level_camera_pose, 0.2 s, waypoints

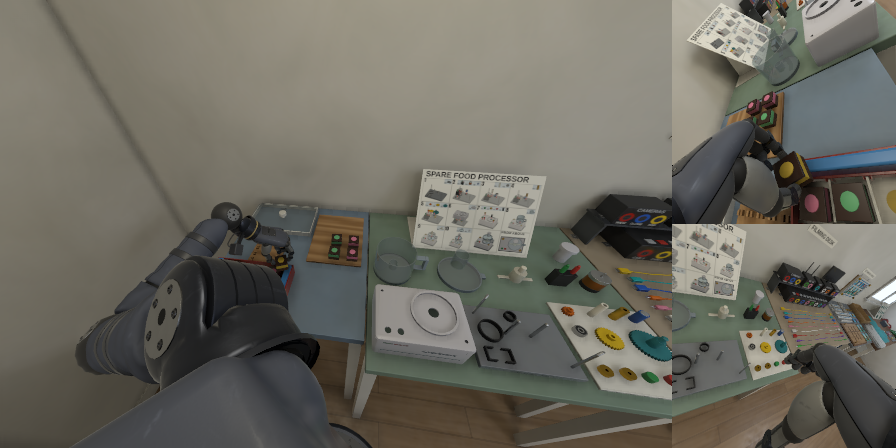R 489 307 78, 0 100 0, 81 0 59, 96, tips 15 -12 123, 21 106 124, 4 106 125, -13 107 122, -28 104 102. L -177 562 463, 0 100 1, -96 0 -27, 20, tips 15 -23 124, 15 -71 125, 7 -44 68, -10 -41 61, -21 -40 56. Base. Head 54 41. Camera 659, 0 66 75, 100 0 0
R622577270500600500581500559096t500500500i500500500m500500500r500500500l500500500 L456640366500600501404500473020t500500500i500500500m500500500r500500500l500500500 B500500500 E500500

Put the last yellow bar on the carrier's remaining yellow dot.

R622577269 L451640355500600500401500487005t500497499i501503499m500500501l501500500
